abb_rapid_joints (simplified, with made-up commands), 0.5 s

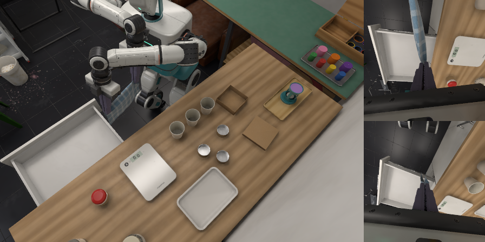R joints 135 -6 -91 81 -60 91 -93, 360 112 1096, 26 1 -97, -1 100 0, 2. L joints 134 18 -116 73 -59 84 -132, 552 114 1096, 26 1 -97, -1 100 0, 2. Torso joints 281. Base. Camera 771 623 1932, -38 -24 -90, -55 83 1
T_ROB_R: MoveAbsJ [135.2,-6.1,-90.5,80.8,-59.8,90.8,-93.4], v10, fine, tool0;
T_ROB_R: g_MoveTo 2.4;
T_ROB_L: MoveAbsJ [134.4,18.1,-116.0,73.4,-59.0,84.5,-132.0], v10, fine, tool0;
T_ROB_L: g_MoveTo 2.4;
Set_torso [281.1];
Set_base [0.0,0.0,0.0];

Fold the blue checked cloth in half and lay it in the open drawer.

T_ROB_R: MoveAbsJ [135.2,-6.2,-90.5,80.8,-59.8,90.8,-93.3], v400, fine, tool0;
T_ROB_R: g_MoveTo 1.0;
T_ROB_L: MoveAbsJ [134.5,18.2,-116.0,73.6,-59.0,84.4,-132.0], v400, fine, tool0;
T_ROB_L: g_MoveTo 0.0;
Set_base [143.3,-7.1,-5.5];
